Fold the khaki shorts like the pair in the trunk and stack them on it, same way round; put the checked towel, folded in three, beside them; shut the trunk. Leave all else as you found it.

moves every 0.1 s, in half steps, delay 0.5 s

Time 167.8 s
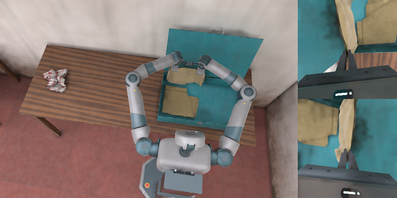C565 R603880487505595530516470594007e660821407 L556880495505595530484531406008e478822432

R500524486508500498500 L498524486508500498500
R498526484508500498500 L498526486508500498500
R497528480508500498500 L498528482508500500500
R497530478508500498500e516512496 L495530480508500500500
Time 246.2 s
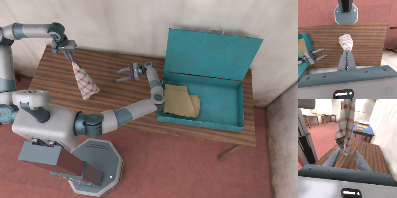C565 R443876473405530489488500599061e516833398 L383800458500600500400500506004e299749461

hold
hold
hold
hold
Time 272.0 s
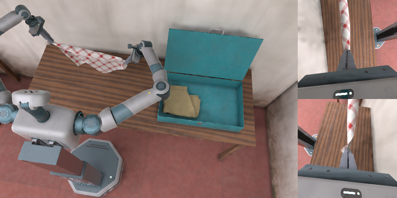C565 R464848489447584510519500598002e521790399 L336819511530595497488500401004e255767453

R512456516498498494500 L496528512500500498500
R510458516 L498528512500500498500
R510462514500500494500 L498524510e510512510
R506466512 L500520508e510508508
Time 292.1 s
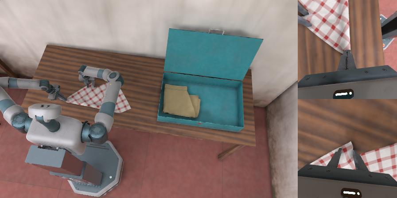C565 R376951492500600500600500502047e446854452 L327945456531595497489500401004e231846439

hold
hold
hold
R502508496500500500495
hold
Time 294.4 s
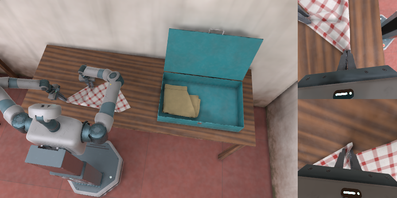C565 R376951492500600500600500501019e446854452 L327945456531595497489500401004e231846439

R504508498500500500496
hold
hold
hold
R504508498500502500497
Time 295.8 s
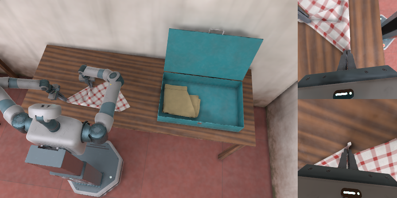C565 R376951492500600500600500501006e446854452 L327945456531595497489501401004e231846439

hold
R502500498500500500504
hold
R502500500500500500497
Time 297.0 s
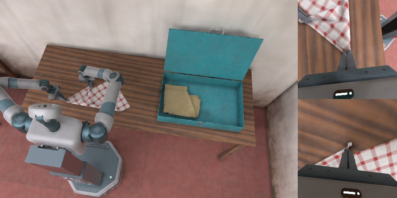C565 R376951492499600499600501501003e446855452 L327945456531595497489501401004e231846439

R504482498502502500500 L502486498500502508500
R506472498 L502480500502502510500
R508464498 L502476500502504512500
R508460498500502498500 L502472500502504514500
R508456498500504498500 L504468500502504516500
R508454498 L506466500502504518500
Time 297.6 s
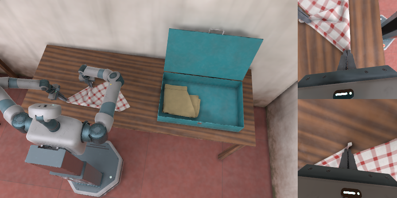C565 R376951492499600499600501501002e447854452 L327944456531595497489501401004e231845440

R510452498502504500500 L504466500502504518500
R510452498 L504466500502504518500
R510450496e506466502 L504464502502504518500
R508452496500502498500 L504464500502504518500
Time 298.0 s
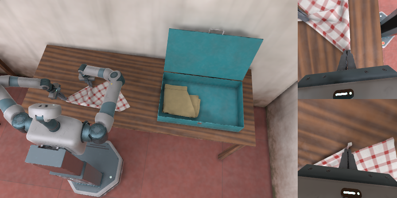C565 R377946492499600499600501500002e448851452 L327941456525597498487501401004e234842443

R508454496500504498500 L504466500502504516500
R508456498 L504468500502504516500
R508460496 L504470500502504514500
R508464496500502500500 L504472500502504514500
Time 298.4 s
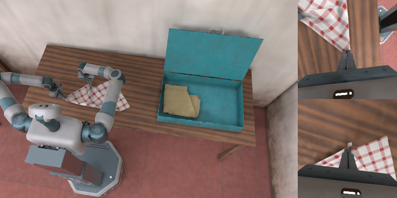C565 R378938492499600500600501498002e451846452 L328935457515599499485501401004e240838448

R506470496 L502478498
R504480498 L502486500500502508500
L500492500
hold
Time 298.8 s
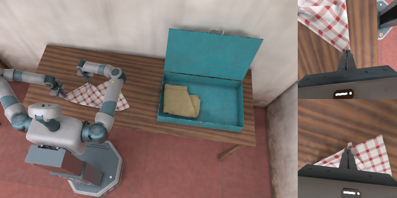C565 R379931491500600500600500497002e452841452 L328930457506600500482501402004e245834452

hold
hold
hold
hold
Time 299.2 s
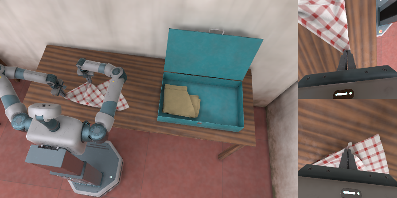C565 R379927491500600500600500496002e453839452 L329927458501600501480501402004e248831454

hold
R502496498502502500500 L502496496
R506486498502504500500 L504486500502504500500
R512472498502508500500 L506474506502508500500
R518460496502512500500 L508460510502510500500
R522452495504512500500 L510452514502512502500
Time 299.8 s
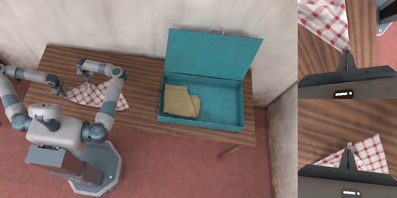C565 R379927491500600500600500496002e453839452 L329927458500600500480500402004e249831454

R526446495504512500500 L512446514502512502500e510462502
R528442495502512500500e522462491 L514442516504512502500e510462502
R528436495502512500500 L514438518504512500500e508458498
R528432495502514500500 L515432520502512500500
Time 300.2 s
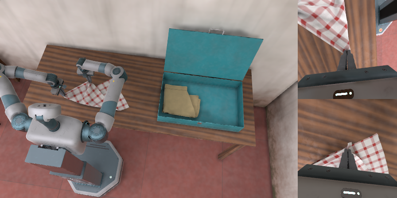C565 R380924491500600501600500493002e454837452 L329924459501600501477501403004e249829454

R530430495502512500500 L515432520502512500500
R532430495502512500500 L515428522502512500500
R532428495502512500500 L517428522502512502500
R530430495502512498500 L517428522502512502500
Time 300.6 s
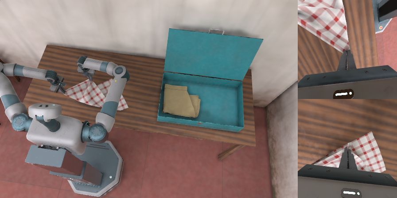C565 R385915491500600503599501486002e459831450 L331915462500600503470503405004e250823454

R530428495502514498500 L517428524502512502500
R528430497504512498500e516458486 L517430524504512500500
R528428499504514500500e518456484 L517428526506512500500
R528428499506514500500 L517428528506512502500
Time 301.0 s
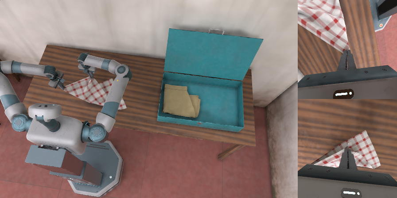C565 R389904491500600504598501479002e464824448 L334903466501600504464504407004e251816453

R528426501508514500500 L517426530508512502500e518458498
R530424503508514500500 L519424534508514502500
R530422505508514500500 L521422535508514502500
R530420507508514500500 L521420537508514502500
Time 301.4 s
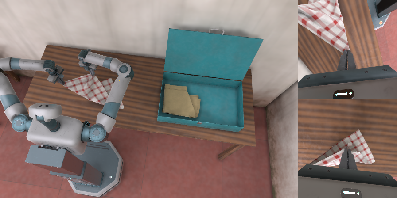C565 R394892490501600506596501472002e467817445 L336892470501600506457506410004e253811453

R530420509508514500500 L521420537508512502500
R530418509508514500500 L521418539508514502500
R530420511508514500500e509458480 L521418539508514500500e526464497
R528420511508514500500 L519420541510514502500
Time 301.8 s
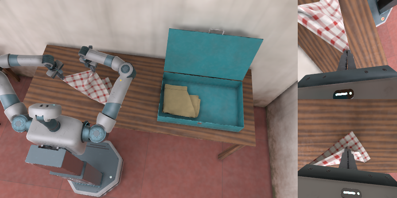C565 R398880491501599510593503464002e471809441 L339880476501599510450509414004e255804452

R526424513508514500500 L519422541510512502500
R524426513508514500500 L519426543510512502495
R522430515508514500500 L517430544508514502500
R520432515508514500500 L515434546508514502500
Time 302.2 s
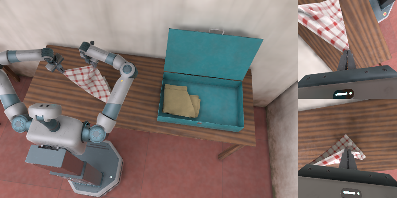C565 R403867493501599514590505457002e474803438 L343867483502599514443512418004e259798452

R516436518508512500500 L513436544508512502500
R514438518510510502500 L513440546510508502500e526480501
R515442522510510502500 L513440546510508502500e530478501
R515440524510508500500 L513442550510508502500e532478501
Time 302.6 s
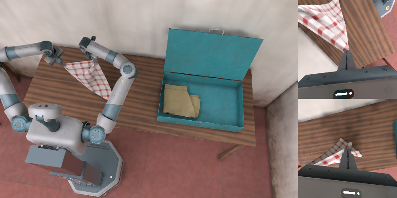C565 R406855496502598519587507451002e475797435 L346854490503598518437516424002e263793452

R517442528508508500500 L513442552510508502500
R515442530508508500500e482476496 L513444554510506502500
R513444534510508502500e482476496 L514444556510506502500
R513444534510508500500 L514444556510506502500
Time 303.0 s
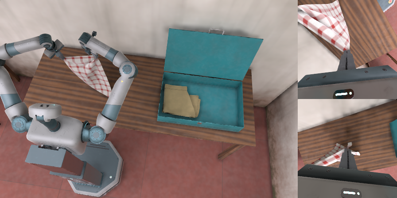C565 R409845500503597523583510446002e474792433 L348845498503597522433519429002e267790452

R513446534510508500500 L511444554512508502500
R515446534510508500500 L511446554512508502500
R513450534510508502500 L511450552510508502500
R513452532510508502500 L511452552510508502500
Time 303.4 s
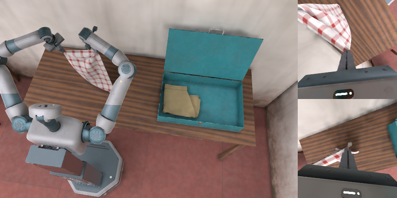C565 R411835505503596527581513443002e472788432 L350835507504596527429522432002e272786452

R513456532508508502500 L511456548510506502500
R513458530508508500500 L509458546510506502500
R511460526510508500500 L509460540510506502500e532490503
R509462524510508500500 L507464538510508502500e528490501
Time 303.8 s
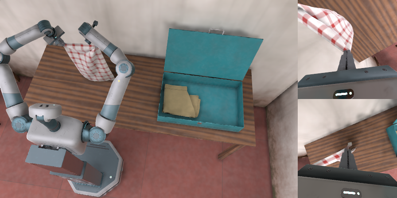C565 R413827511504595532578517440002e469785431 L352827516505595531426524437002e278784453

R509466520510510500500 L505468532512508502500
R508472516508508500500 L505474528510506502500
R506482510506506500500 L502482518508504502500
hold
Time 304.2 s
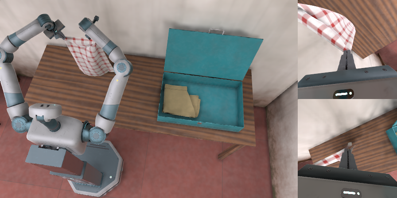C565 R415820517505593536575520438002e466783431 L354820524505593535424527441002e283783454

hold
hold
hold
hold
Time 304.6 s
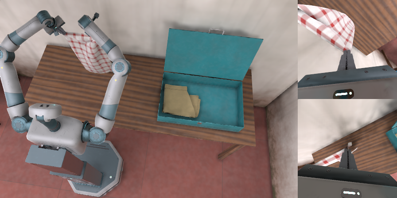C565 R416816520506592540573524435002e464782431 L355815529506592540421529446002e286781454

hold
hold
hold
hold
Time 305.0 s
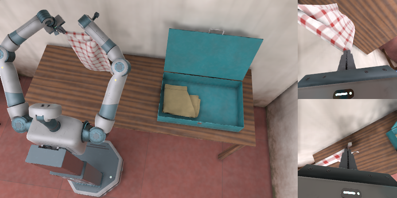C565 R416815520506591540572524435002e464781431 L355815529506591541421529447002e286781454

hold
hold
hold
hold
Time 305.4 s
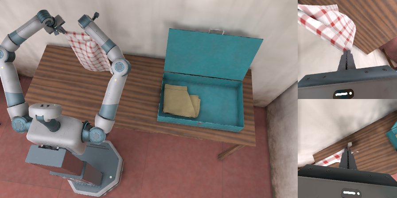C565 R416815520506591540572524435002e464781431 L355815529506591541421529447002e286781454

hold
hold
hold
hold
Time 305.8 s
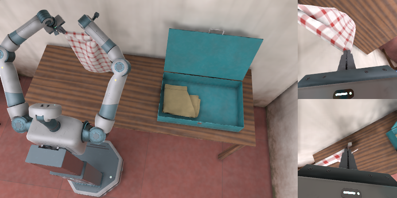C565 R416815520506591540572524435002e464781431 L355815529506591541421529447002e286781454

hold
hold
hold
hold
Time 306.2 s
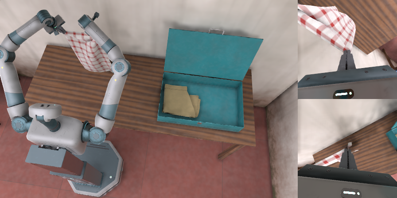C565 R416815520506591540572524435002e464781431 L355815529506591541421529447002e286781454

hold
hold
hold
hold
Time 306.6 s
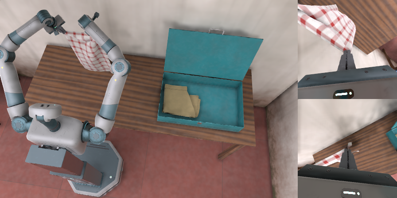C565 R416815520506591540572524435002e464781431 L355815529506591541421529447002e286781454

hold
hold
hold
hold
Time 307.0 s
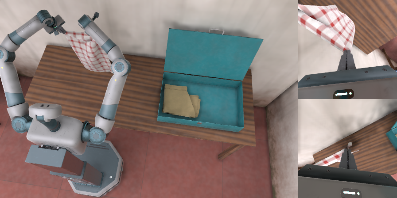C565 R416815520506591540572524435002e464781431 L355815529506591541421529447002e286781454

hold
hold
R502504506502500500500 L498504506502500500500
R504510516504500500500 L500510516504500500500
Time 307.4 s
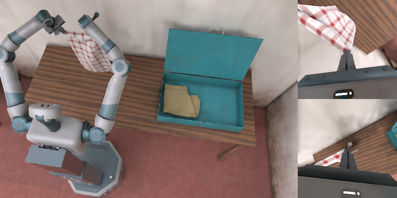C565 R416815520506591540572524435002e464781431 L355815529506591541421529447002e286781454

R507516526 L503516528
R507520534504502498500 L505520536506498500500
R509524538506502498500 L505524540
R509526540e484518516 L505526542506498500500
R509526538506500500500 L505526540506500500500
R507526534506500500500 L505526536506500500500
R505526528506500498500 L503526528506500500500
